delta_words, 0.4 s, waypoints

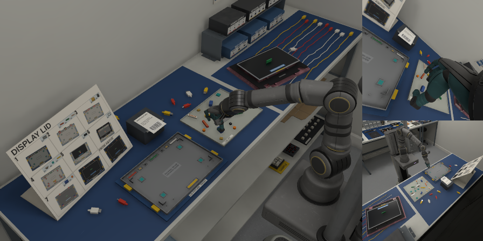R 123 1010 1056, 1 100 -1, -54 1 84, 33, tips 13 8 92, 13 70 92, 5 37 63. Base. Camera 1169, 0 68 73, 100 0 0

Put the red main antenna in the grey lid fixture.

R left 15 down 93 away 159 cw 7 open 1t500500500i500500500m500500500 B500500500
